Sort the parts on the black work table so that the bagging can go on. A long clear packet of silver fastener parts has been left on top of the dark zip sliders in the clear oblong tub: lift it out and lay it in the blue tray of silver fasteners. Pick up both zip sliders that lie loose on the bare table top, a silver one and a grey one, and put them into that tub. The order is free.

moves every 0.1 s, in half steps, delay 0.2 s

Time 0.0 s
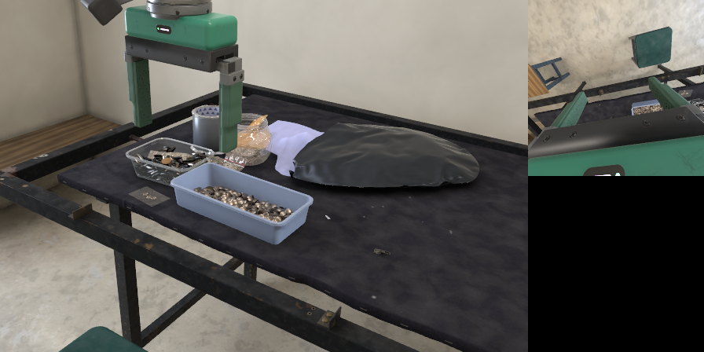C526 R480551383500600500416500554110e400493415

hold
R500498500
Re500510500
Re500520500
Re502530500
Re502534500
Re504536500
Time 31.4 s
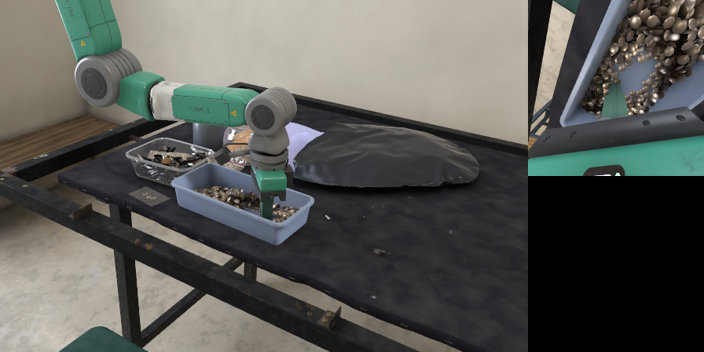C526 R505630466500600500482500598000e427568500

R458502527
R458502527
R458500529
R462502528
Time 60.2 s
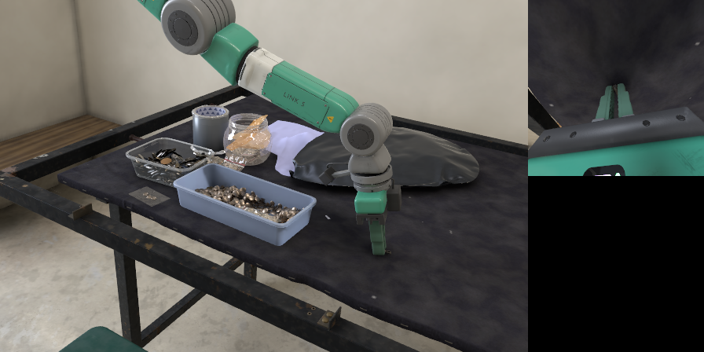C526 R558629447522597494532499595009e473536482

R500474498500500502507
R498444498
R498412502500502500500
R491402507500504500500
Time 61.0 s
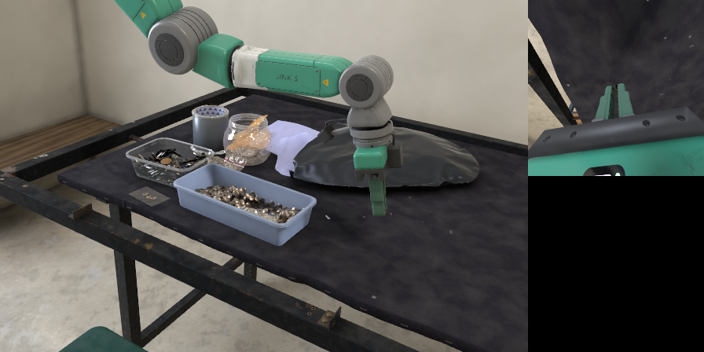C526 R554609450522597493534500594009e465547490

R405504569502506502500
R403506571502506500500
R405506571502506500500
R405506571502506502500
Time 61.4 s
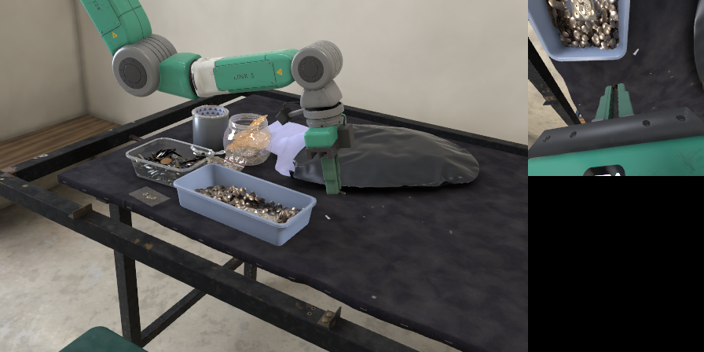C526 R537607462521597491538500593009e445562500

R405504571502506502500
R403504571500506502500
R401506570500506500500
R403506571502506500500
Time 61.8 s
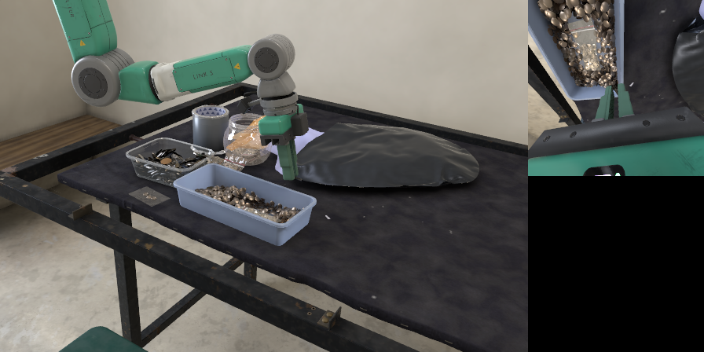C526 R515608478521597491542500591009e424569503

R403506571
R405504571502504502500
R403506571500506502500e402488492
R405506571500508500500
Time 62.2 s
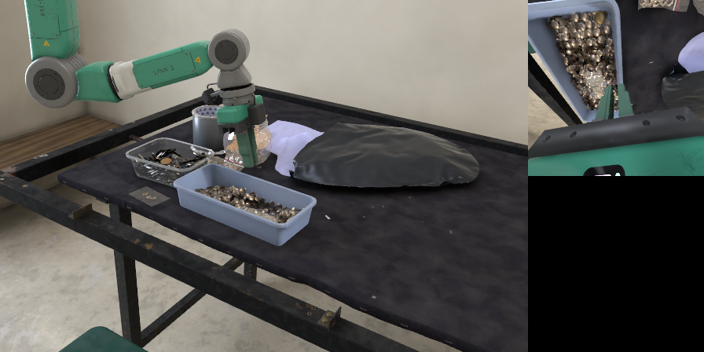C526 R495609492521597490545500589009e401571502

R402506573502506500500
R405504571502506500500
R405504569502506502500
R407504569500506502500
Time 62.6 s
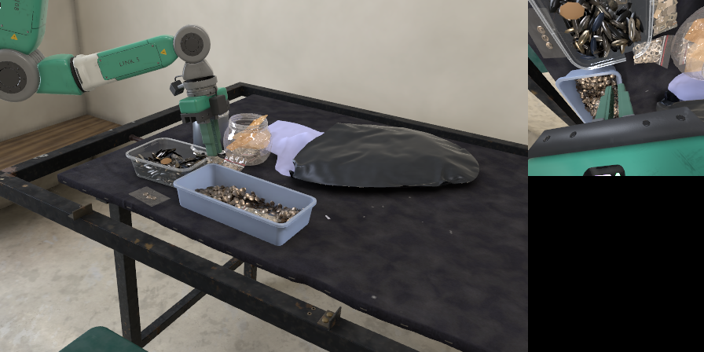C526 R478610505520597489549500587009e382567499

R416504560500504500500
R429504552500504500500
R442502541
R456502533502502500500
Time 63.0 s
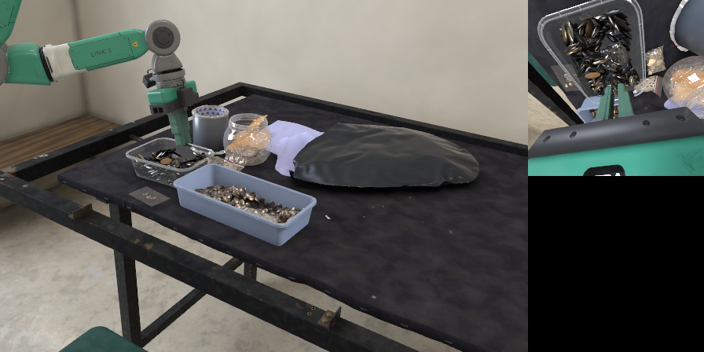C526 R458610519520597488552500585009e367561496

R475500519502502500500
hold
hold
hold
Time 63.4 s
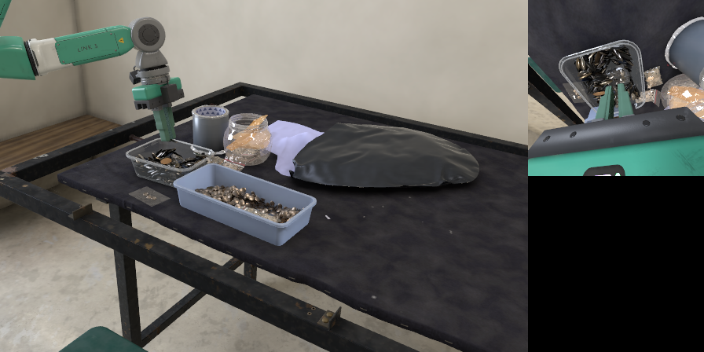C526 R450610525519598489554499584009e361558494

hold
hold
hold
hold
